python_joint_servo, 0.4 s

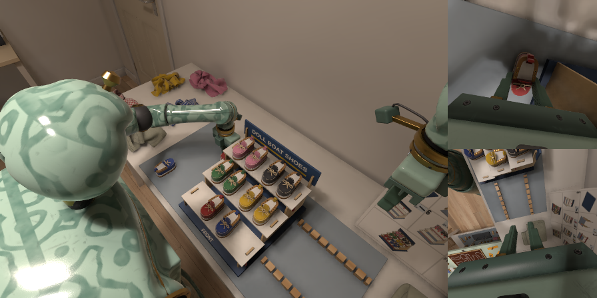R joints 149 45 -118 84 -104 127 -101, 504 -311 410, 0 0 -100, 100 0 0, 23. L joints 69 32 -64 82 101 -109 78, 561 188 40, 1 -9 -100, 0 -100 9, 40. Torso joints 262. Base. Camera 145 -281 799, 42 50 -76, 75 -66 -2
right.servo_j([2.598, 0.793, -2.063, 1.474, -1.814, 2.208, -1.757])
right.gripper.move(0.023)
left.servo_j([1.206, 0.559, -1.116, 1.434, 1.764, -1.904, 1.362])
left.gripper.move(0.040)
torso.move(0.262)
base.move(0.000, 0.000, 0.000)

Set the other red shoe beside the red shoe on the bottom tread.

left.servo_j([1.294, 0.596, -1.127, 1.498, 1.893, -1.998, 1.452])
left.gripper.move(0.035)
